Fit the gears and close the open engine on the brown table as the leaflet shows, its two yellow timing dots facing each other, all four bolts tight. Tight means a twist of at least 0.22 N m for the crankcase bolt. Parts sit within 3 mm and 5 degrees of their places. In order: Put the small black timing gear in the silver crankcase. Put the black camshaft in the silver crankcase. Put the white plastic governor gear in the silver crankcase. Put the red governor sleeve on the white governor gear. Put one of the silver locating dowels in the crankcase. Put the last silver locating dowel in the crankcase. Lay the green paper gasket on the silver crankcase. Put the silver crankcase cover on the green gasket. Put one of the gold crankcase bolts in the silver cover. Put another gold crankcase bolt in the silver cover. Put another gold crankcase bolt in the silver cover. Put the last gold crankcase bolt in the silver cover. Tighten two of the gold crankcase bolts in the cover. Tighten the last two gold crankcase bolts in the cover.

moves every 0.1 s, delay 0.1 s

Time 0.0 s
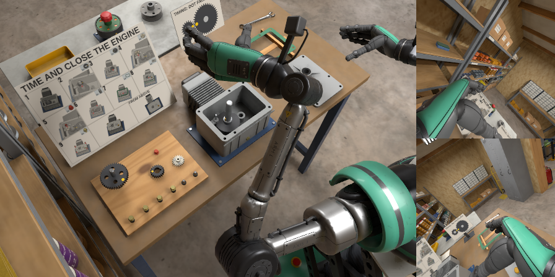C560 R604689441408538503506506600096t515488623i521606624m504606625r487607622l472604602e700737412 L509625383483528595599503517096t515512623i521394624m504394625r487393622l472396602e524675285

hold
R500497500 L500498499
R500492499e494498495 L501493499e501493498
R501486499e490494491 L501486498e502485496
R501479498e490488488 L501479498e503477494
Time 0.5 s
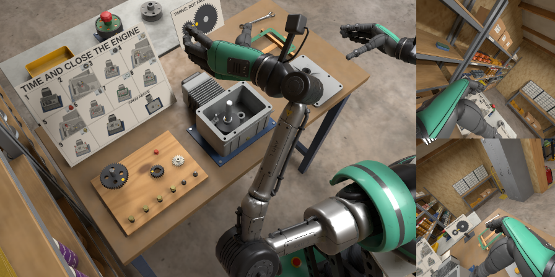C560 R604685441407538503506506600096t515488623i521606624m504606625r487607622l472604602e698736411 L509622383483528595599503517096t515512623i521394624m504394625r487393622l472396602e524672284

R501476498e491483490 L501475498e504472492
R500471499501500500500e489479492 L501471499e507465489
R500473500e490479493 L500473500500500500500e507466490
R500478501e494481492 L500477500e504473493
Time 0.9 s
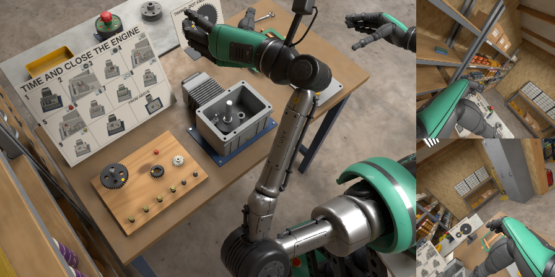C560 R604676440407538503505505600096t515488623i521606624m504606625r487607622l472604602e695730408 L509613382483527595599503517096t515512623i521394624m504394625r487393622l472396602e526662282

R500480501e497481492 L500480500e502476495
R499479500e497480492 L500479501e502475496
R500477500e496479493 L500477501e503473496
R500477500e496479493 L500477500e503474496
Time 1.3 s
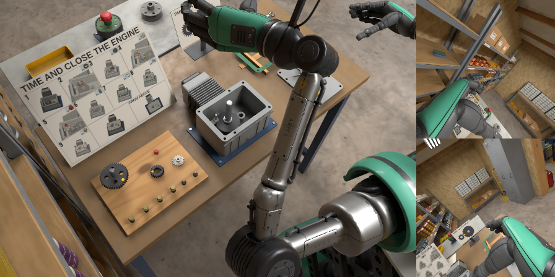C560 R604667440407538503505505600096t515488623i521606624m504606625r487607622l472604602e692722405 L509604382483527595599503517096t515512623i521394624m504394625r487393622l472396602e528650279

R500478500e496480493 L500477500e502475496
R500479500e496480493 L500478501e502475497
R500481501e497481493 L500480501e501477498
R500480501e496480494 L500480501e501477497
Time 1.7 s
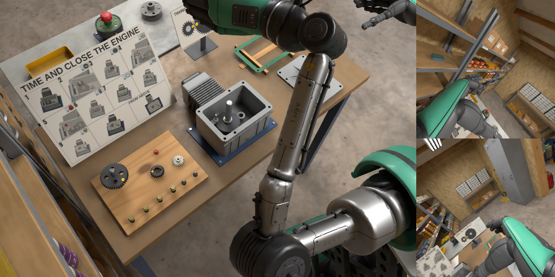C560 R604658440407538503505505600096t515488623i521606624m504606625r487607622l472604602e691713402 L509595382483527595599503517096t515512623i521394624m504394625r487393622l472396602e529640278

R500479500e495480494 L500480500e501478498
R500480500e495481493 L499480500e501478498
R500481500e495481493 L500480501e500478499
R500480500e493481493 L500480501e500478500
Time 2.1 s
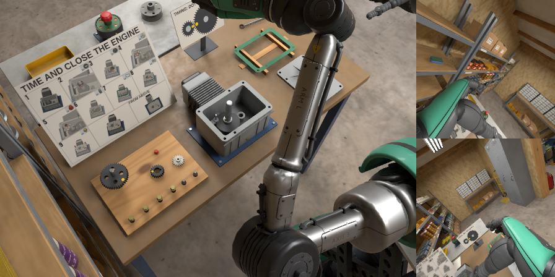C560 R604650440407538503506505600096t515488623i521606624m504606625r487607622l472604602e689706400 L509587382483527595599503517096t515512623i521394624m504394625r487393622l472396602e529630277

R500482500499500500500e493483492 L500482501e499481501
R500487501e495486490 L500486501e497487502
R499493501e494493490 Le497493502
Re495499494 L500498500
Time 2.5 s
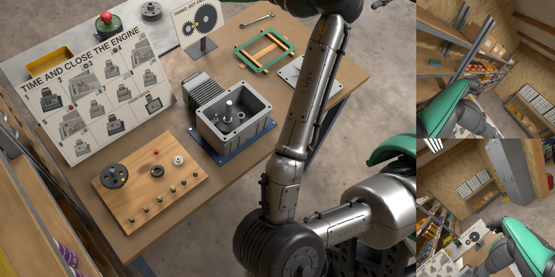C560 R604643441408538503505506600096t515488623i521606624m504606625r487607622l472604602e687699397 L509580383483527595599503517096t515512623i521394624m504394625r487393622l472396602e529623277

hold
hold
hold
hold
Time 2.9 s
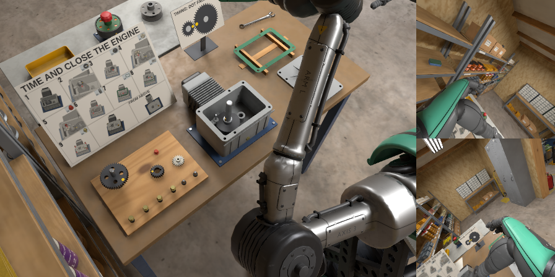C560 R604644441408538503506506600096t515488623i521606624m504606625r487607622l472604602e686699395 L509580383483527595599503517096t515512623i521394624m504394625r487393622l472396602e529623277

L502505501499502501500
L503512501498505501500
L505525502496509502500
L508534504494513504500e481573545
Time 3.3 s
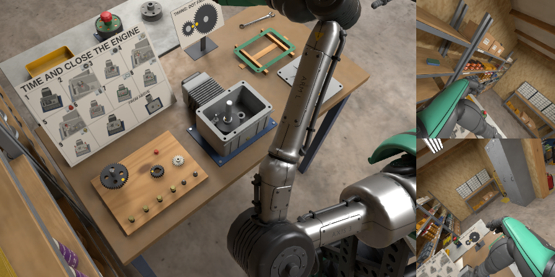C560 R604643441407538503506506600096t515488623i521606624m504606625r487607622l472604602e685699395 L510583383487529595599505512096t515512623i521394624m504394625r487393622l472396602e527627279

L511543508493517505500e490579550
L511547508492518505500e502573538
L512548506492518505500
R502499499 L513548505492517505500
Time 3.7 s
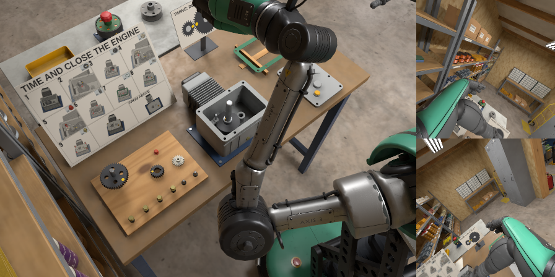C560 R604644441408538503506506600096t515488623i521606624m504606625r487607622l472604602e685699395 L516604386509540591598512485096t515512623i521394624m504394625r487393622l472396602e523663298

L514547505492518505500
L513548505491518505500
L512548506491518505500
L512548507491518505500
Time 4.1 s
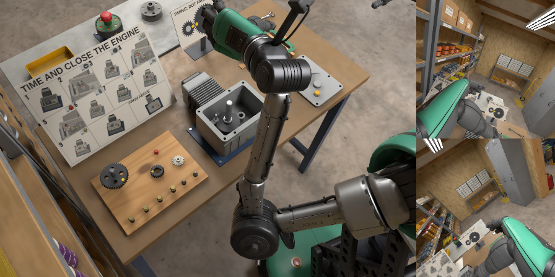C560 R604643440407538503506506600096t515488623i521606624m504606625r487607622l472604602e685699395 L521624388527551582590515460096t515512623i521394624m504394625r487393622l472396602e531680300

L513548507492518505500
L513548507492518505500
L513547507492518505500
L513547507492518505500
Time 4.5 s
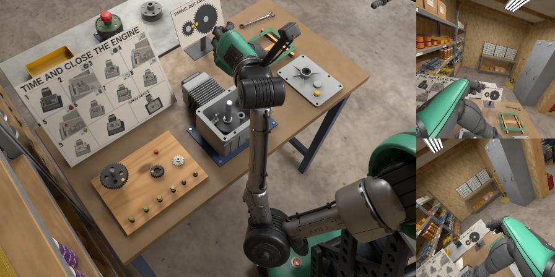C560 R604643441408538503506506600096t515488623i521606624m504606625r487607622l472604602e685699395 L526642390541560568578516440096t515512623i521394624m504394625r487393622l472396602e537688299

L513548507491518504500
L513548507492518505500
L514548507492518505500
L514548507492518505500
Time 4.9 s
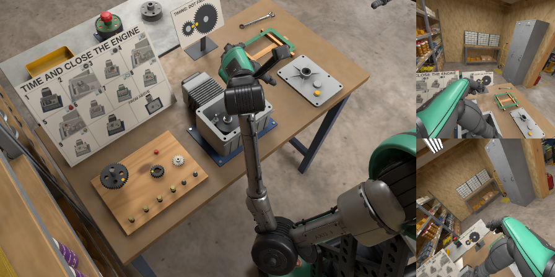C560 R604643441408538503506506600096t515488623i521606624m504606625r487607622l472604602e685699395 L533664393552571546557511418096t515512623i521394624m504394625r487393622l472396602e544694295

L514548508492518505500
L514547508492517505500
L513545507492516505500
L512541506493515505500
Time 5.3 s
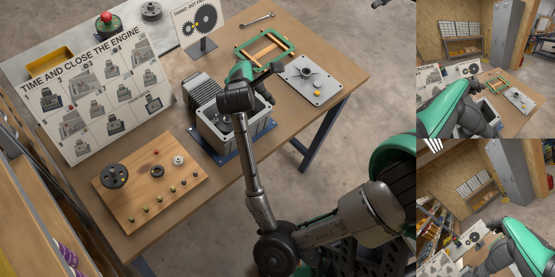C560 R604643441408538503506506600096t515488623i521606624m504606625r487607622l472604602e685699395 L539684395556579524535504406096t515512623i521394624m504394625r487393622l472396602e544694295

L509530505495511503500
L506519503497507502500
L503508501
L501503500
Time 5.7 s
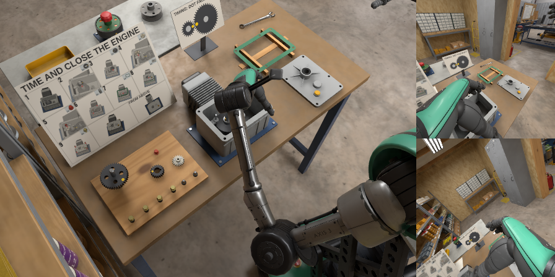C560 R604643441408538503506506600096t515488623i521606624m504606625r487607622l472604602e685699395 L541693396556582513523500403096t515512623i521394624m504394625r487393622l472396602e543694295

L500500500500500500500
L500499500
hold
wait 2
L500499500
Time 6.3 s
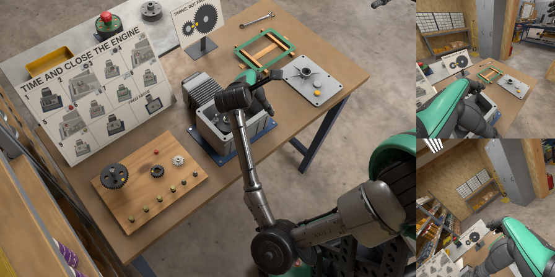C560 R604643441408538503506506600096t515488623i521606624m504606625r487607622l472604602e685699395 L541693396556582513523500403096t515512623i521394624m504394625r487393622l472396602e543694296

hold
L500499500
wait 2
B502503503
B506512512
B513526525
B519539538
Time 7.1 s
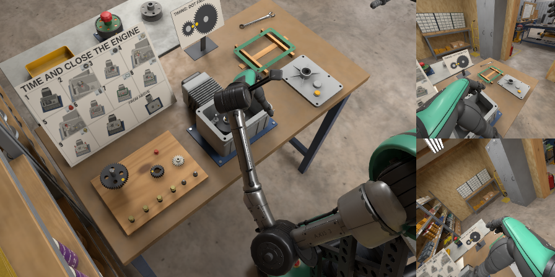C560 R602643440407537502504506600096t515488623i521606624m504606625r487607622l472604602e682699396 L540693395555582514524500403096t515512623i521394624m504394625r487393622l472396602e542694295

B523549548
B526555554
B527557556
B526555555
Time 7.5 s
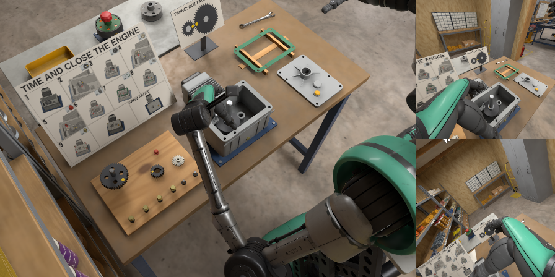C560 R561644433408538488490506599096t515488623i521606624m504606625r487607622l472604602e644699401 L505694380553582522538500408096t515512623i521394624m504394625r487393622l472396602e522694278

B523549549
B519539539
B513527527
B507514513
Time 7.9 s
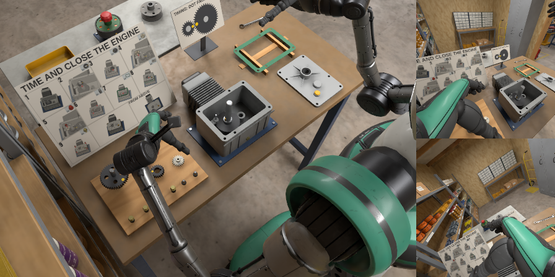C560 R530643423410538478478506597096t515488623i521606624m504606625r487607622l472604602e621699402 L481694363550582528549500413096t515512623i521394624m504394625r487393622l472396602e511694267

hold
hold
hold
hold
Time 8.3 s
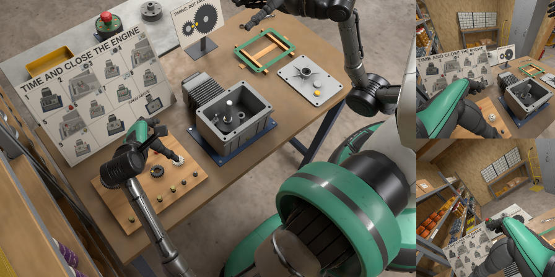C560 R525643421411538476476506597096t515488623i521606624m504606625r487607622l472604602e615699401 L478693360550582529551500414096t515512623i521394624m504394625r487393622l472396602e509694264

hold
R502504501501498499500e513500506
R512509504501496499500e527500511
R525516509502492498500e538504508
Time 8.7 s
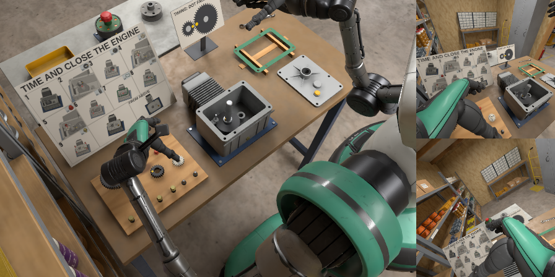C560 R525644421411538475475506597096t515488623i521606624m504606625r487607622l472604602e617699402 L477693360550582529551500414096t515512623i521394624m504394625r487393622l472396602e509694264

R533522511503489497500
R537526513504487496500
R538529513505486495500
R540532513505485495500
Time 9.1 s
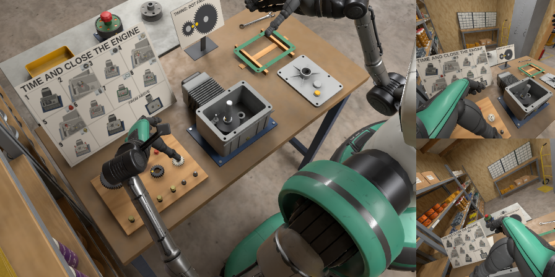C560 R537652425417543465463503593096t515488623i521606624m504606625r487607622l472604602e634701403 L478693360549582529551500414096t515512623i521394624m504394625r487393622l472396602e509694264

R543533514505484495500
R545534515505483495500
R545533515506483495500
R542533514505484495500e525499489
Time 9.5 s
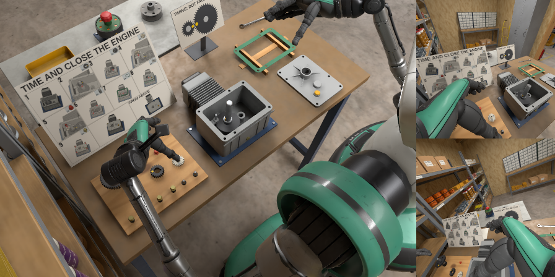C560 R554666430429552452444500583096t515488623i521606624m504606625r487607622l472604602e652702399 L478693360550582529551500414096t515512623i521394624m504394625r487393622l472396602e509694264

R540531513505485495500e519498492
R539531513505485495500e517497495
R539531513505485495500e516495498
R541532513505484495500
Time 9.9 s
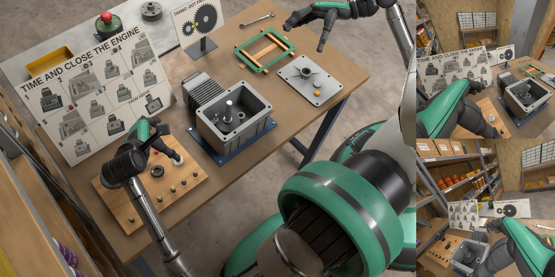C560 R573681436446561442425498567096t515488623i521606624m504606625r487607622l472604602e663701395 L478693360550582529551500414096t515512623i521394624m504394625r487393622l472396602e509694264

R542532513506484495500
R540531513505485495500
R535528511505487495500
R525520508504490496500
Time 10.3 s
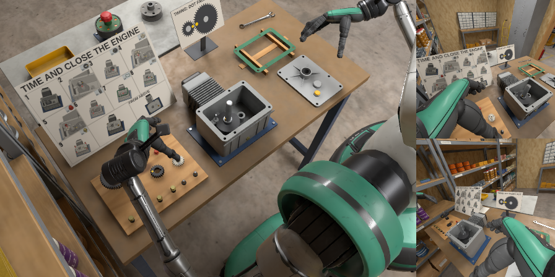C560 R590694442463568437413499549096t515488623i521606624m504606625r487607622l472604602e668698396 L478693360549582529551500414096t515512623i521394624m504394625r487393622l472396602e509694264

R516512504502494497500
R507505502501497499500
hold
hold
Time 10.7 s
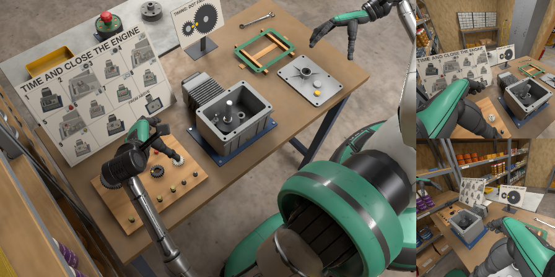C560 R596699444470571436409500543096t515488623i521606624m504606625r487607622l472604602e669697397 L478693360549582529551500414096t515512623i521394624m504394625r487393622l472396602e509694264

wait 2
R500500500 Li501500500r500508501l500501501
Li502500500m501500500r500538496l502520507
Lm502500500r502562471l505552498
Li502500500r502552451l507561471
